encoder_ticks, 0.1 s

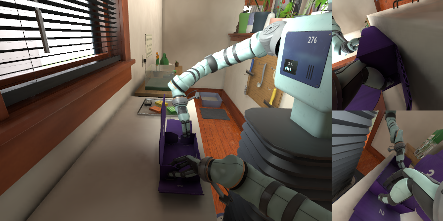R joints 52 50 -64 100 113 -64 -24, 387 -94 55, -17 0 -98, -2 100 1, 22, tips 13 22 104, 18 57 105, 4 57 105. L joints 13 40 -47 111 -8 -26 -13, 441 107 28, 87 5 -48, -9 99 -5, 0, tips 12 -35 103, 18 -44 105, 3 -45 106. Torso joints 258. Base. Camera 433 537 424, 6 -92 -40, -100 -8 2
2642,2613,1315,3189,3330,1316,1777,22,13,22,104,18,57,105,4,57,105,2195,2503,1508,3313,1957,1753,1898,0,12,-35,103,18,-44,105,3,-45,106,258,0,0,2048

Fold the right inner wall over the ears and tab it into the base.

2617,2683,1368,3263,3306,1361,1744,34,13,16,104,18,63,105,4,62,105,2165,2477,1531,3290,1892,1797,1884,0,18,-67,83,16,-22,93,4,-32,98,258,0,0,2048
